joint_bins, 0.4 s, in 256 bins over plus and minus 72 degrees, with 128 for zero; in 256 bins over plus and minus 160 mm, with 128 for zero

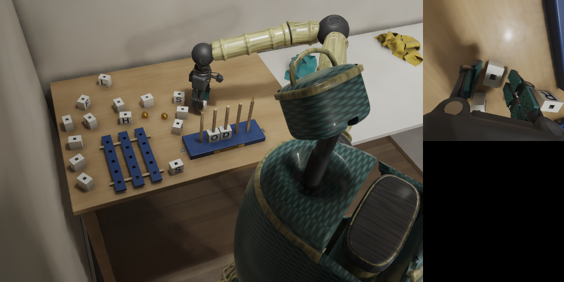R joints 122 63 51 114 -81 -76 -152, 661 -374 57, 0 0 -100, -28 96 0, 56. Torso joints 588. Base. Camera -58 623 1178, 36 -56 -75, -80 -60 6

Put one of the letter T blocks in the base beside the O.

128 128 128 128 128 129 128 126 128 128 128 128
